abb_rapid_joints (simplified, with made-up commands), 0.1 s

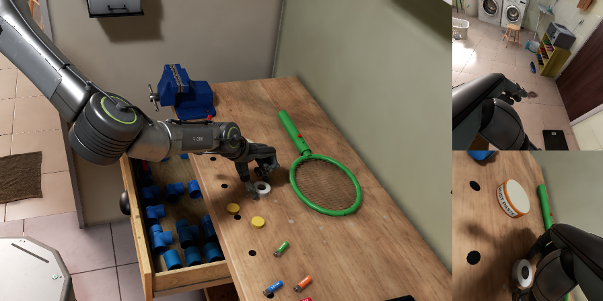R joints -23 64 81 44 -24 -3, 358 -836 179, -1 -42 -91, 100 -3 0, 39, tips 17 17 148, 18 95 149, 7 52 88, -12 48 79, -25 47 71. L joints 11 23 110 17 -69 84, 670 335 305, 49 -58 -65, -61 -76 22, 114, tips 18 13 147, 25 -124 148, 5 -124 149, -15 -125 145, -33 -123 122. Torso joints 910. Camera -573 -1119 1058, 72 30 -62, 44 -90 7
T_ROB_R: MoveAbsJ [-23.3,64.4,81.3,43.8,-24.0,-3.1], v10, fine, tool0;
T_ROB_R: g_MoveTo 39.1;
T_ROB_R: Set_thumb [17.4,16.5,148.3];
T_ROB_R: Set_index [17.8,95.1,149.1];
T_ROB_R: Set_middle [7.2,51.7,88.5];
T_ROB_R: Set_ring [-11.6,47.7,78.8];
T_ROB_R: Set_little [-25.3,46.7,71.3];
T_ROB_L: MoveAbsJ [10.7,23.1,109.9,17.1,-69.4,84.1], v10, fine, tool0;
T_ROB_L: g_MoveTo 114.2;
T_ROB_L: Set_thumb [17.9,12.6,147.0];
T_ROB_L: Set_index [25.1,-124.1,148.4];
T_ROB_L: Set_middle [4.8,-124.5,149.1];
T_ROB_L: Set_ring [-14.9,-125.3,144.6];
T_ROB_L: Set_little [-33.4,-122.9,122.4];
Set_torso [909.6];

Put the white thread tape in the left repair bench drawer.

T_ROB_R: MoveAbsJ [-23.1,64.1,81.0,43.7,-23.9,-3.4], v30, fine, tool0;
T_ROB_R: g_MoveTo 39.7;
T_ROB_R: Set_thumb [18.0,15.9,148.2];
T_ROB_R: Set_index [17.8,95.3,149.1];
T_ROB_R: Set_middle [7.2,51.7,87.8];
T_ROB_R: Set_ring [-11.7,47.8,78.1];
T_ROB_R: Set_little [-25.0,46.7,71.6];
